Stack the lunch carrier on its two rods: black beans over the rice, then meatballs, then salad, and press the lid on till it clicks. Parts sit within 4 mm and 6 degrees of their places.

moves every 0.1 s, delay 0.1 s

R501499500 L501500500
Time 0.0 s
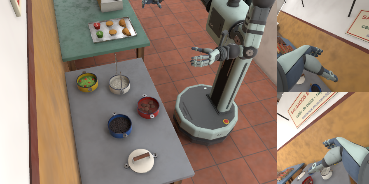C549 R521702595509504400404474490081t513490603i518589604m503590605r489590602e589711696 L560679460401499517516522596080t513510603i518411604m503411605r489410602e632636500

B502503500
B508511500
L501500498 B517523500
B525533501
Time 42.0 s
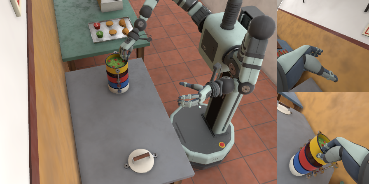C549 R483741521487596477433474430000t513532604i518543606m505541603r489540602e536670606 L541679407401499516516522596080t513510603i518411604m503411605r489410602e613636447

R501504500
R501502500500500500500t500531483r500496497
R501499500
hold
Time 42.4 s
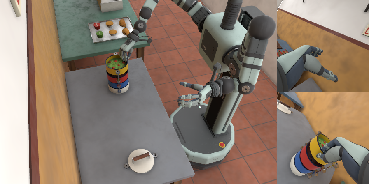C549 R483743521487597477433475430000t513532604i518543606m505541603r490540601e535671606 L541679407401499516516522596080t513510603i518411604m503411605r489410602e613636447

hold
R501501501
R501504501
R501507501
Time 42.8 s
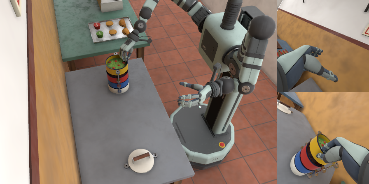C549 R483744521487597477433475430000t513532604i518543606m505541603r489540601e535671606 L541679407401499516516522596080t513510603i518411604m503411605r489410602e613636447

R501507500
R501505500
R501503500
hold
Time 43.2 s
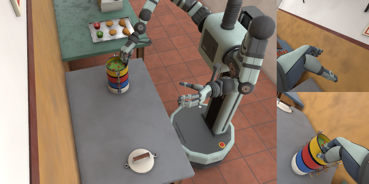C549 R483747521487596477433475430000t513532604i518543606m505541603r489540601e534673606 L541679407401499516516522596080t513510603i518411604m503411605r489410602e613636447

hold
hold
R501500501500500500500t499517493i499490496m500498499r501498499
Rt500501500i500499500m500499500r500499500
R501500500t500499500i500501500m500501500r500501500
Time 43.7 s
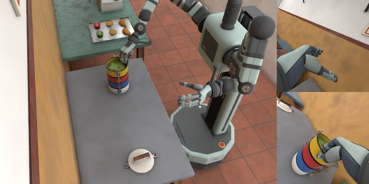C549 R483747521488597477433475430000t513531604i517544606m505541603r489540601e534673606 L541679407401499516516522596080t513510603i518411604m503411605r489410602e613636447

hold
Rt500501499i500500499m500502500r500502500
Rt500501499i500503500m500502500r500502500
Rt500498499i500507499m500505500r500506500
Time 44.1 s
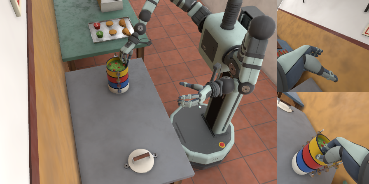C549 R483747521488597477433475430004t513527605i517544606m505543603r489542601e534673605 L541679407401499516516522596080t513510603i518411604m503411605r489410602e613636447

Rt499495499i500511497m500510501r500512501
R501499501t499490499i500515498m499513502r500511500
Rt499489500i500515499m499514502r500512501
Rt500494500i500509501r500509500
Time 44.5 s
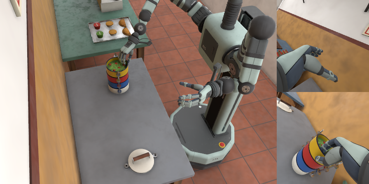C549 R483747521488597477433475430025t512519604i517559604m504556604r489554602e534673606 L541679407401499516516522596080t513510603i518411604m503411605r489410602e613636447

Rt500498501m499506501r500508501
R501498501i500500501r500505500
R502490501
R503479502
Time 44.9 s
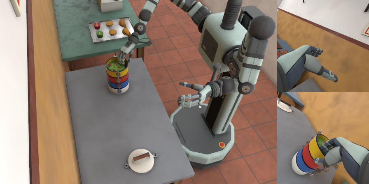C549 R483746521487597477433475430032t512517605i517562605m503561605r489562602e535672606 L541679407401499516516522596080t513510603i518411604m503411605r489410602e613636447

R506465505
R508456508
R509461508
R508474507
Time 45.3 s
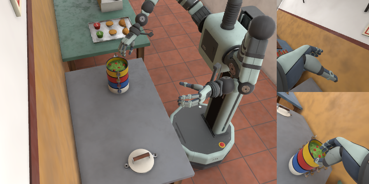C549 R486730524487596477433474430032t512517605i517562605m503562605r489562602e542665610 L542679407401499516516522596080t513510603i518411604m503411605r489410602e613636447

R504487504
hold
hold
hold
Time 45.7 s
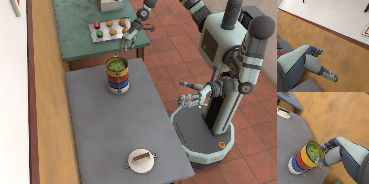C549 R487727525488597477433475430032t512517605i517562605m503562605r489562602e544664611 L541679407401499516516522596080t513510603i518411604m503411605r489410602e613636447

hold
B501506500
B503515500
B505526500
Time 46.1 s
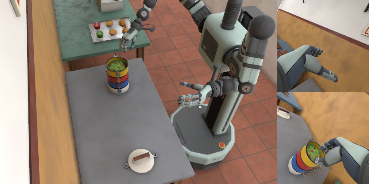C549 R487727523488596476433474430032t512517605i517562605m503562605r489562602e544664608 L542678406401500516516522596080t513510603i518411604m503411605r489410602e613636444

R502499495 B507537501
B508546501
B509553501
B511559501
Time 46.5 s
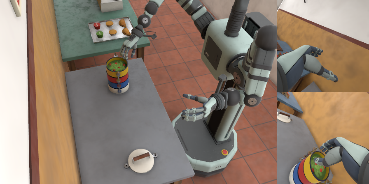C549 R489727503488597477433475430032t512517605i517562605m503562605r489562602e546664589 L544679385401500516515522596080t513510603i518411604m503411605r489410602e615636425

B512563501
B512565500
B511565500
B511563501
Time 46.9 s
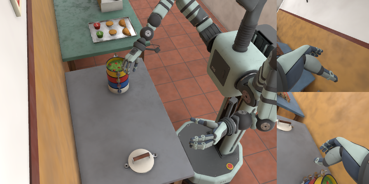C549 R492727475488597477433475430032t512517605i517562605m503562605r489562602e549664561 L547679357401500516515522596080t513510603i518411604m503411605r489410602e618636397

B511559501
B510553501
B509547500
B507538500
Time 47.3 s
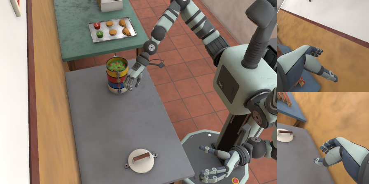C549 R495727450488597477433475430032t512517605i517562605m503562605r489562602e552664537 L551679332401499516515521596080t513510603i518411604m503411605r489410602e622636374

B505529500
B503518501
hold
hold
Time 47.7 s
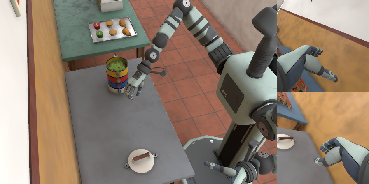C549 R496727441488597477433475430032t512517605i517562605m503562605r489562602e553664529 L552679323401499516515521597080t513510603i518411604m503411605r489410602e623636365

hold
hold
hold
hold
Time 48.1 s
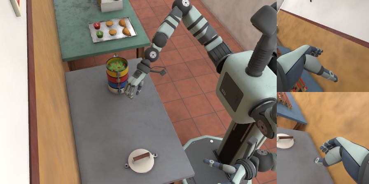C549 R496727442488597477433475430032t512517605i517562605m503562605r489562602e552664529 L551679325401499516515522596080t513510603i518411604m503411605r489410602e623636365

hold
hold
hold
hold
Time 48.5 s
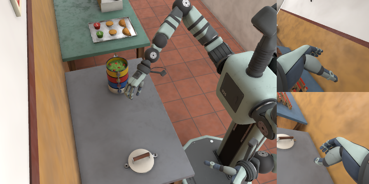C549 R496727442488597477433475430032t512517605i517562605m503562605r489562602e553664529 L552679325401499516515522596080t513510603i518411604m503411605r489410602e623636365

R502502496499497500500t500499500i500501500m500501500r500501500
R503506490498493501500t500496500i500504500m500504500r500504500
R503512483497487502500
R504515477497483502500
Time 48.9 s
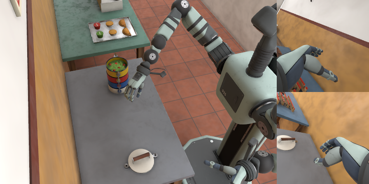C549 R497730438489596473441472424037t512515605i517564605m503564605r489565602e550667528 L552679324401499516515522596080t513510603i518411604m503411605r489410602e623636365

R505517475496482502500
R505517474496482502500
R505517474496481502500
R505517474495481502500
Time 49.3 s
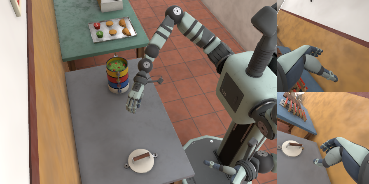C549 R499738426495594466465467413039t512513605i517565605m503565605r489566602e542673521 L552679324401499516515522596080t513510603i518411604m503411605r489410602e623636365

R506518474495481502500
R505518475495481502500
R505518475496482502500
R505518474496482502500
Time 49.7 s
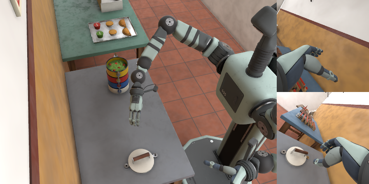C549 R501745415504591459491460409039t512513605i517565605m503565605r489566602e534681511 L552679324401499515515522596080t513510603i518411604m503411605r489410602e623636365

R505518474496481502500
R505518475495481502500
R504519476495482502500
R504520476496482502500
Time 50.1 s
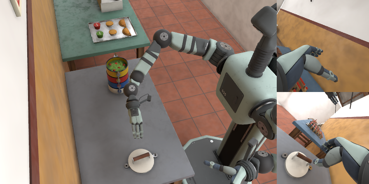C549 R503754403513589456518454413039t512513605i517565605m503565605r489566602e529692497 L552679324401499515515522596080t513510603i518411604m503411605r489410602e623636365

R504520476496482502500
R504521478496483502500
R503519484497490501500
R503514491499497500500
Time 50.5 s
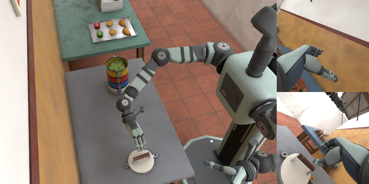C549 R505763394522587455538450422039t512513605i517565605m503565605r489566602e528707482 L552679324401499515515522596080t513510603i518411604m503411605r489410602e623636365

R502507497
hold
hold
hold
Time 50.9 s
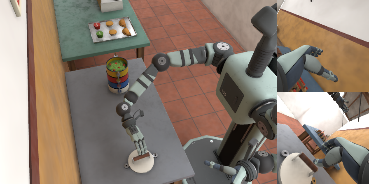C549 R505765393522587455538450422039t512513605i517565605m503565605r489566602e528709481 L552679324401499516515522596080t513510603i518411604m503411605r489410602e623636365

hold
hold
hold
R501499502
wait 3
R501504500t500505500i500496500m500496500r500497500
R502510499t500506500i500495500m500495500r500495500
R503518497t500506500i500495500m500495500
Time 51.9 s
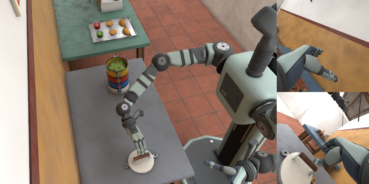C549 R505766393522587455538450422036t512515605i517564605m503564605r489565602e528710480 L552679324401499516515522596080t513510603i518411604m503411605r489410602e623636365

R502523496t500505500i500495500m500495500r500495500
R502522497t500505500i500495500m500495500r500495500
R502517499500500501500t500505500i500495500m500495500r500495500
R502511500t500505500i500494500m500494500r500495500
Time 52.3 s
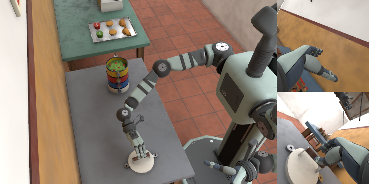C549 R506775391522587455538450422023t512522605i517557605m503557605r489558602e530718476 L552679324401499516515522596080t513510603i518411604m503411605r489410602e623636365

R502506500t500499500i500494500m500494500r500495500
Ri500494500m500494500r500495500
R501500501i500499500m500494500r500495500
Rt500505499i500498499m500499499r500494500
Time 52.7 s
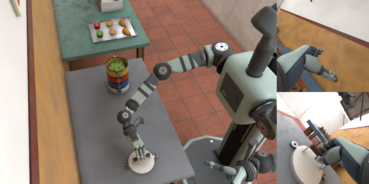C549 R506777391521587455538450422017t512522605i517552606m503551606r489553602e530719475 L552679324401499516515522596080t513510603i518411604m503411605r489410602e623636365

Rt501511497i500495498m500499498r500494500
Rt501516496i500492497m500498498
Rm500496498r501497499
Rr501496498
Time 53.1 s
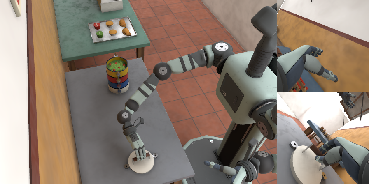C549 R506778391521587455538450422014t513525604i518551605m503551605r489549603e530719475 L552679324401499516515522596080t513510603i518411604m503411605r489410602e623636365

hold
hold
R502495501r500497499
R502489502
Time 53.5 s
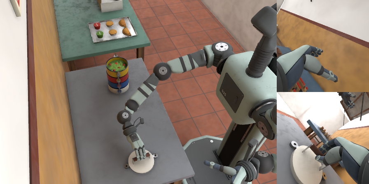C549 R506778391521587455538450422013t513525604i518551605m503550605r489549602e530719476 L552679324401499516515522596080t513510603i518411604m503411605r489410602e623636365

R500476505500504500500
R499466510500509500500
R497460520499513500500e494458539
R495461530499516500500e499460549
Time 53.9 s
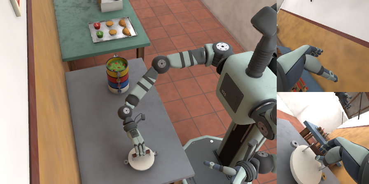C549 R505767393518587454531450419013t513525604i518551605m503550605r489548602e527704486 L552679324401499516515522596080t513510603i518411604m503411605r489410602e623636365

R492464538500518500500e504463551
R492469541500518500500
R492473543500518500500
R491475544500518500500
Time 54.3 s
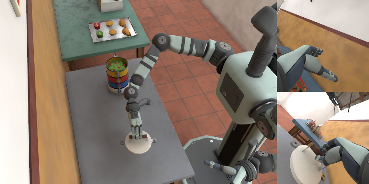C549 R501753409504587451508450414013t513525604i518551605m503550605r489548602e531690508 L552679324401499516515522596080t513510603i518411604m503411605r489410602e623636365

R490477545500518500500m501498500r501497499
R490478545500518500500
R490479546500518500500
R490480546500517500500
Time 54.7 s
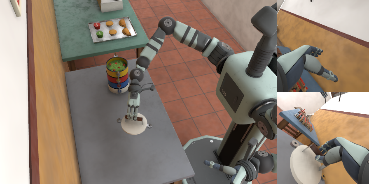C549 R495743428490587451485450415013t513525605i518551605m504550605r490548602e541683527 L552679324401499516515522596080t513510603i518411604m503411605r489410602e623636365

R489480546500518500500
R489480545500518500500e528502535
R490480545500518500500
R490480545500518500500
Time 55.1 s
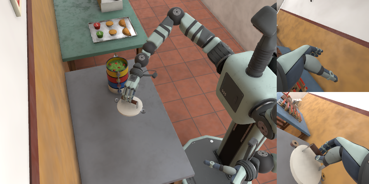C549 R490735448478587455463450422013t513525605i518551605m504550605r490548602e553683543 L552679325401499516515522596080t513510603i518411604m503411605r489410602e623636365

R490480545500518500500
R489480545500518500500
R489480545500518500500t499514496
R489480544500519500500e519518516
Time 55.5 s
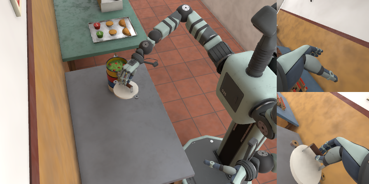C549 R484727468467587463443450435013t513525605i518551605m504550605r490548602e565688553 L552679325401499516515522596080t513510603i518411604m503411605r489410602e623636365

R490480544500519499500e515522513
R490481545500518500500e512521510
R489483546501518500500e508517507
R489485546501519500500
